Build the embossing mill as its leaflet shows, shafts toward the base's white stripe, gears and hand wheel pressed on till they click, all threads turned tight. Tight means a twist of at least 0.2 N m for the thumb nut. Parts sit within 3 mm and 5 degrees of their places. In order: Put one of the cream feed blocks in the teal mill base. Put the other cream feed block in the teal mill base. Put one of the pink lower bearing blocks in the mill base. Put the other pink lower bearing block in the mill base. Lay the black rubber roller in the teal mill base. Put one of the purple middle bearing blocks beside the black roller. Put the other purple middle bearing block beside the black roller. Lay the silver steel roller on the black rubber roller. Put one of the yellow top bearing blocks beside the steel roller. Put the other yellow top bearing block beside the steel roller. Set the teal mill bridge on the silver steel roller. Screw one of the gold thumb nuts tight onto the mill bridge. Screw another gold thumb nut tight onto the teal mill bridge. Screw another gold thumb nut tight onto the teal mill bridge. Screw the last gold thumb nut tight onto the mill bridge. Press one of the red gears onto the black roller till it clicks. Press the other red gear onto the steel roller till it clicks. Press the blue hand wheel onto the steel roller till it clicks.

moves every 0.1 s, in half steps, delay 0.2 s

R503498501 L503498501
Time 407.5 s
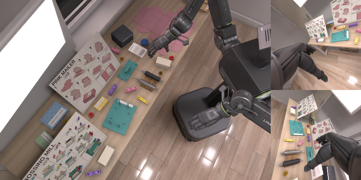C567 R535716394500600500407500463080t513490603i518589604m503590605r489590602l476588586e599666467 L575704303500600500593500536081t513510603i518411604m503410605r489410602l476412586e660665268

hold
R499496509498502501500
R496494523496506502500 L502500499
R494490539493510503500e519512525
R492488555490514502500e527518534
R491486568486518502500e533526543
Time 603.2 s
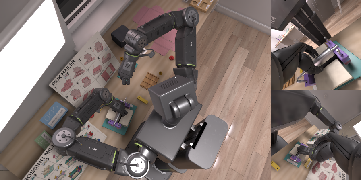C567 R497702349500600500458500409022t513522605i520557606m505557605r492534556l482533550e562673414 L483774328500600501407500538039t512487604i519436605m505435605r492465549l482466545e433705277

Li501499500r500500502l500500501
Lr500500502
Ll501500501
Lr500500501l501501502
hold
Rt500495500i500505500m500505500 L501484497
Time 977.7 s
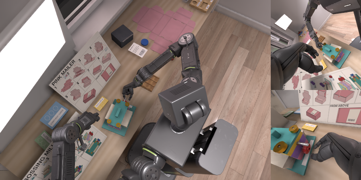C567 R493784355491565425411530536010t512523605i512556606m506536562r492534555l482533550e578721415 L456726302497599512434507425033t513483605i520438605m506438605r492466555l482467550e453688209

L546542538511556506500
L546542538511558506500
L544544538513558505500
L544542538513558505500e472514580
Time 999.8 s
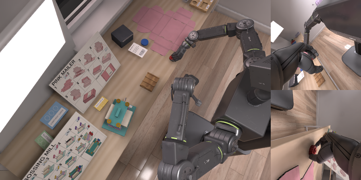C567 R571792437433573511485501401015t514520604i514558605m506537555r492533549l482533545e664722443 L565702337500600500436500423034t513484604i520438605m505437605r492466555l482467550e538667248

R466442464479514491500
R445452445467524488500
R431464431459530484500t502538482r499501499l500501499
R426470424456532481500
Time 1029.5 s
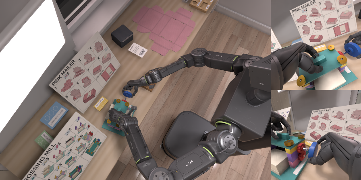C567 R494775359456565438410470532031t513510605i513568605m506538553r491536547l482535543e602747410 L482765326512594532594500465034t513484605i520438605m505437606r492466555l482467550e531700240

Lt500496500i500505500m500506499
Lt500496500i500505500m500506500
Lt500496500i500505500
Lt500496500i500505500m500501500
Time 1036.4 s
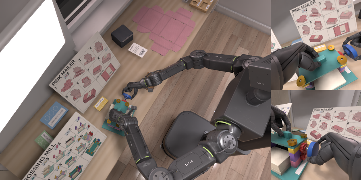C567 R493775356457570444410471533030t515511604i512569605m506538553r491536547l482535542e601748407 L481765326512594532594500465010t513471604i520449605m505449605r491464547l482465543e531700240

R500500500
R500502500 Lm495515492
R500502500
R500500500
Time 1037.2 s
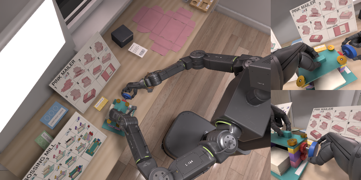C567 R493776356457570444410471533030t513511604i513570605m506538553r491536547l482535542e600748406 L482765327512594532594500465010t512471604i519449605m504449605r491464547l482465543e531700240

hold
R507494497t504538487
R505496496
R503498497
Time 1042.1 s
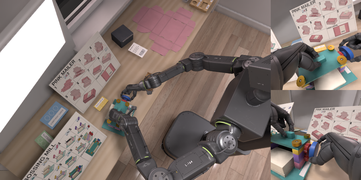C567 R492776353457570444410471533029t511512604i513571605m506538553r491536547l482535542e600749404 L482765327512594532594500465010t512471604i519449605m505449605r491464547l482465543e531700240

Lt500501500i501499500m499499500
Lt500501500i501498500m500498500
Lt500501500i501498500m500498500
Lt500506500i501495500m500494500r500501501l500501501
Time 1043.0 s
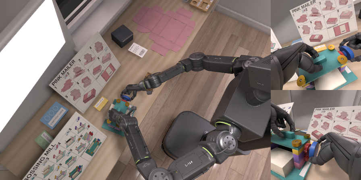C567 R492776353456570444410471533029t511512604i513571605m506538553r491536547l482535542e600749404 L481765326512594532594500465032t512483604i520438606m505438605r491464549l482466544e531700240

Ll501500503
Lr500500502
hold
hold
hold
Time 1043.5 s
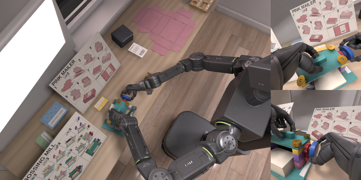C567 R492776353456570444410471533029t511512604i514571605m506538553r491536547l482535542e600750404 L481765326512594532594500465034t512484604i520437606m505438605r491466555l482467550e531700240

hold
hold
hold
R504498500500500500500
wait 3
R503498501500500500500
hold
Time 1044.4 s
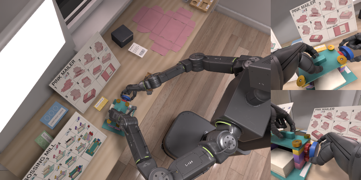C567 R492776352456570444411471534029t509512604i513571605m506538553r491536547l482535542e600750403 L482765326512594532594500465034t512484604i520437606m505438605r491466556l482467550e531700240

hold
hold
hold
R503498501500500500500
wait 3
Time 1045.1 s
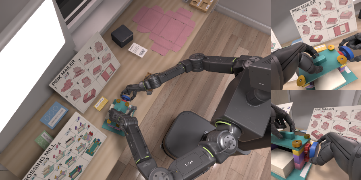C567 R492776352456570444411471535029t508512604i513570605m506538553r491536547l482535542e600750402 L482765326512594532594500465034t512484604i520437606m505438605r491466556l482467550e531700240

Rt501524495i502471494
Rt500504500i500495500
Rt500499500i500501500
Ri500502500
Rt500499500i500502500
Rt500499499i501502500
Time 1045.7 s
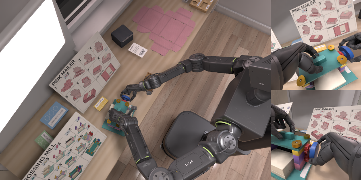C567 R492776352456570444411471535033t508509604i513571605m506538553r491536547l482535542e600750402 L482765326512594532594500465034t512484604i520437606m505438605r491466556l482467550e531700240

Rt501492499i500506500m500499503r500499502l500499502
Rt503490500i500509501m500500505r500499503
Rt503493501i499506501m500500505r500499506l500498505
Rt503498501i499500500m500500505l500500503
Ri500496500m500499504r500500502l501500502
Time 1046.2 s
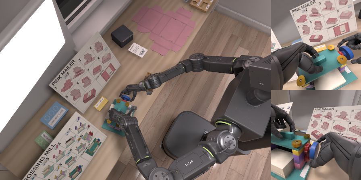C567 R492776352456570444411471535043t509502604i513580605m506537556r491535548l482534544e599750403 L482765326512594532594500465034t512484604i520437606m505438605r491466556l482467550e531700240

Rt501501500m500499503r500500502l501500501
Rl500500501
Ri500499500l500500501
Rr500500502l500500501
Rl500500501
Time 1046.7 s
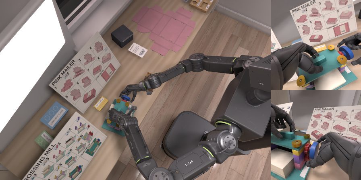C567 R492776352456570444411471535044t512501604i513578606m506536562r491534554l482533548e599750403 L482765326512594532594500465034t512484604i520437606m505438605r491466556l482467550e531700240

R507494506l500500501 L504486500
R512486525502498499500m500500501 L504458500
R518470538l501500501 L514430497
R516444534 L529414486
R514426529500498500500 L548412474
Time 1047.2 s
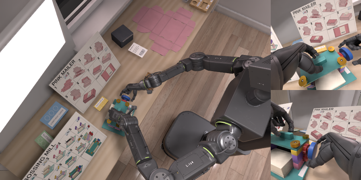C567 R493774355456571444410472534043t512501604i513577606m506536562r491534555l482533549e600750404 L482761326512594532594500465034t512484604i520437606m505438605r491466556l482467550e531700239

R515418533 L560414467
R517422543e508450551 L565422463
R522428554e516448556 L560432467
R523434557e519450553 L548448476
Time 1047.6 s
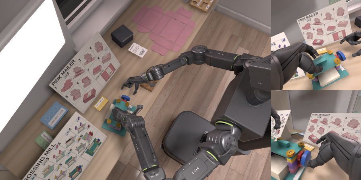C567 R495762361457571444410471533043t512501604i513577606m506536563r491534555l482533550e601744412 L489746322511594532594500466034t512484604i520437606m505438605r491466556l482467550e537698231

R521444552e518456544 L529470486
R516456539 L515488494
R509474522
hold
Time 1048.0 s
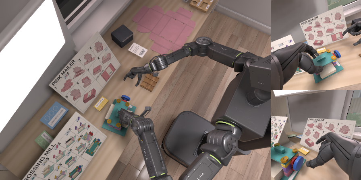C567 R499751370457571444410471533043t512501604i513577606m506536563r491534555l482533550e605735421 L497738318512594532594500466034t512484604i520437606m505438605r491466556l482467550e543699225

hold
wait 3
L503498501
hold
hold
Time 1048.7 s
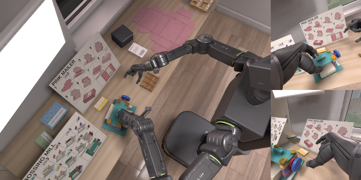C567 R499749372457571444410472533043t512501604i513577606m506536563r491534555l482533550e606733424 L497738317512594532594500466034t512484604i520437606m505438605r491466556l482467550e543699225

hold
hold
L502498499
hold
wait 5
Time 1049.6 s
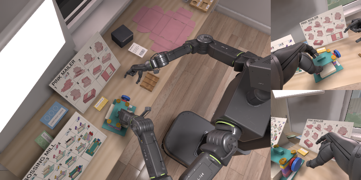C567 R499749372457571444410472533043t512501604i513577606m506536563r491534555l482533550e606733424 L497738317512594532594500466034t512484604i520437606m505438605r491466556l482467550e543699225

hold
hold
hold
hold
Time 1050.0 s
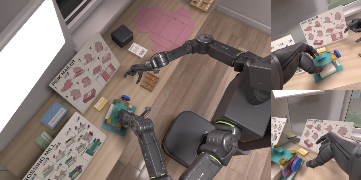C567 R499749372457571444410472533043t512501604i513577606m506536563r491534555l482533550e606733424 L497738317512594532594500466034t512484604i520437606m505438605r491466556l482467550e543699225

L503498501
done
